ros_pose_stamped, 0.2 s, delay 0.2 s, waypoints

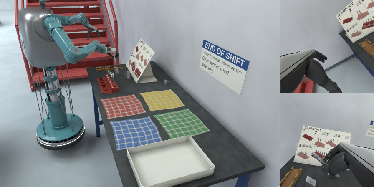R 485 -307 184, 44 39 -81, 82 -53 20, 8, tips 16 36 123, 21 58 124, 4 59 124. L 473 98 249, 0 0 -100, -100 0 0, 96, tips 15 12 123, 21 -106 124, 4 -106 125. Base. Camera -324 -1927 834, 49 72 -49, 84 -55 2
right_pose: {position: {x: 0.4849, y: -0.3068, z: 0.1839}, orientation: {x: -0.821, y: -0.479, z: -0.305, w: 0.059}}
right_gripper: {position: 0.0078}
right_thumb: {thumb_x: 0.0156, thumb_y: 0.0359, thumb_z: 0.1234}
right_index: {index_x: 0.0212, index_y: 0.0584, index_z: 0.1244}
right_middle: {middle_x: 0.0038, middle_y: 0.0589, middle_z: 0.1243}
left_pose: {position: {x: 0.4735, y: 0.0984, z: 0.2491}, orientation: {x: 0.707, y: -0.707, z: 0.000, w: 0.001}}
left_gripper: {position: 0.0960}
left_thumb: {thumb_x: 0.0152, thumb_y: 0.0120, thumb_z: 0.1231}
left_index: {index_x: 0.0212, index_y: -0.1057, index_z: 0.1242}
left_middle: {middle_x: 0.0041, middle_y: -0.1062, middle_z: 0.1253}
base: {forward: 0.0000, left: 0.0000, turn_left: 0.000}

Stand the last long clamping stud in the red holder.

right_pose: {position: {x: 0.4579, y: -0.3564, z: 0.2072}, orientation: {x: -0.813, y: -0.423, z: -0.392, w: 0.084}}
right_gripper: {position: 0.0000}
right_thumb: {thumb_x: 0.0165, thumb_y: 0.0431, thumb_z: 0.1212}
right_index: {index_x: 0.0206, index_y: 0.0547, index_z: 0.1237}
right_middle: {middle_x: 0.0039, middle_y: 0.0565, middle_z: 0.1234}
left_pose: {position: {x: 0.4734, y: 0.0984, z: 0.2492}, orientation: {x: 0.707, y: -0.707, z: 0.000, w: 0.000}}
base: {forward: -0.0001, left: -0.0004, turn_left: 0.000}
